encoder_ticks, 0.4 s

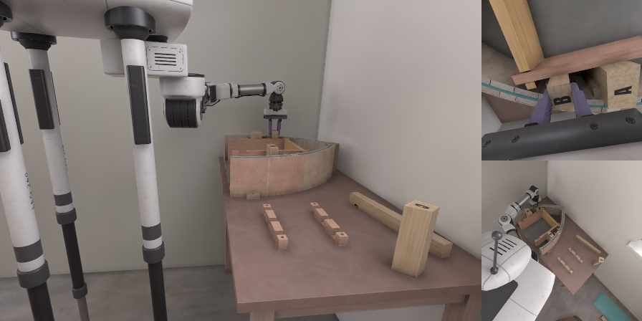R joints -71 97 88 74 84 94 101, 751 338 174, 0 0 -100, -97 26 0, 31. Torso joints 600. Base. Camera 110 -807 386, 36 89 -27, 93 -37 2
1244,3154,3046,2888,3000,3121,3201,31,600,0,0,2048

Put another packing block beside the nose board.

1244,3142,3054,2890,3006,3109,3202,0,600,0,0,2048
